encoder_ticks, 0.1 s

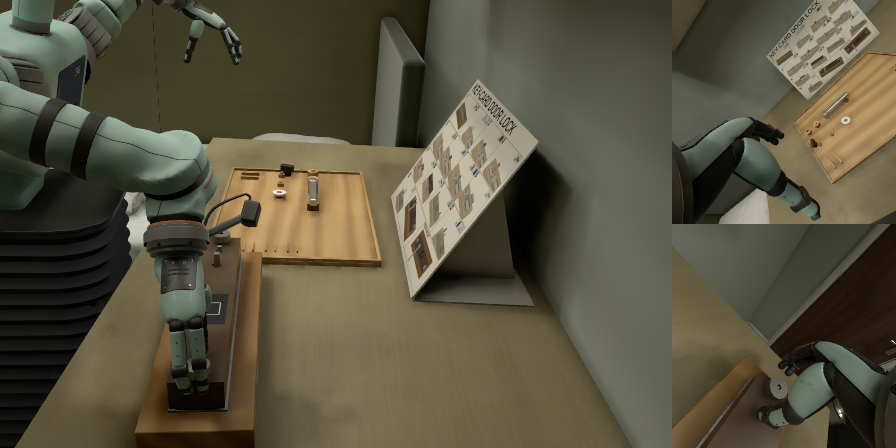R joints 100 114 -105 94 -137 84 -102, 415 -674 917, 9 -1 -100, -4 -100 0, 53, tips 13 6 104, 20 72 105, 5 72 105. L joints 138 78 -82 139 126 -101 123, 385 130 1083, 0 0 -100, -100 0 0, 81, tips 13 10 103, 18 -89 104, 3 -90 105. Torso joints 168. Base. Camera 474 -1218 1327, 13 90 -41, 99 -12 5
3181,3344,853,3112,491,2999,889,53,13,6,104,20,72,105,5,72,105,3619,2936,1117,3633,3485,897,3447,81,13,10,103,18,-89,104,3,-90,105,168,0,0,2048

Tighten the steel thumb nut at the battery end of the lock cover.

3206,3433,802,3203,468,2822,1089,41,13,13,104,20,67,105,5,65,105,3618,2936,1116,3634,3484,898,3448,81,13,10,103,18,-89,104,3,-90,105,168,0,0,2048
